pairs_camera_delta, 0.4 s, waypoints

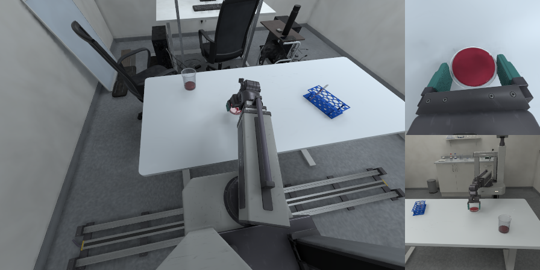R 191 -163 762, -7 20 98, 98 -17 11, 89. Base. Camera 1359, 0 -52 -85

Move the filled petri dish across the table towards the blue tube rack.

position x=+90 y=+13 z=-8 rotation rx=+0.1 ry=+6.1 rz=+9.1 grip=-3 | base forward=+0 left=+0 turn_left=+0.0
